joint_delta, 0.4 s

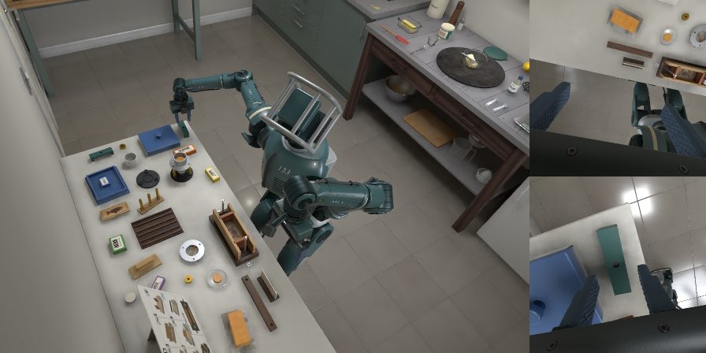R joints 98 109 -107 83 -92 80 -111, 226 -674 79, -1 0 -100, -100 8 1, 48. L joints 1 145 20 75 145 -115 8, 326 373 550, 0 0 -100, 0 -100 0, 110. Torso joints 402. Base. Camera 715 775 1449, -38 -53 -76, -86 49 9

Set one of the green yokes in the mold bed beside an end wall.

R479470421471532404502491 B500500500
